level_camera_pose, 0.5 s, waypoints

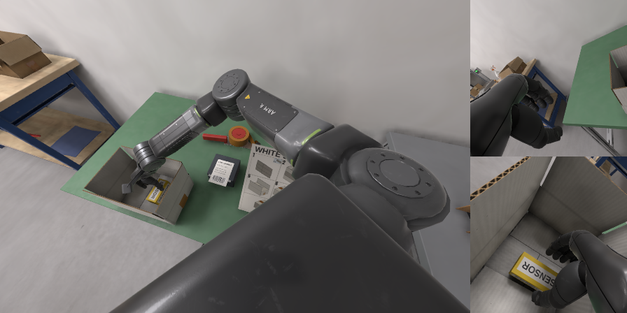R -329 594 242, 13 98 -13, -95 16 25, 64, tips 15 7 125, 21 86 125, 4 86 125, -12 87 122, -28 89 109. L -584 340 58, -8 94 33, 22 34 -91, 40, tips 15 -20 125, 21 -74 125, 4 -75 125, -12 -74 121, -27 -77 109. Base. Head -34 57. Camera 676, 0 84 55, 100 0 0
R418649310513598487405516525064t500500500i500500500m500500500r500500500l500500500 L354585265492594533522534409040t500500500i500500500m500500500r500500500l500500500 B500500500 E500500

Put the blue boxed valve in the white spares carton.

R420617312513598487405516525064 L354585264492594533522534409040m499500500r500501500
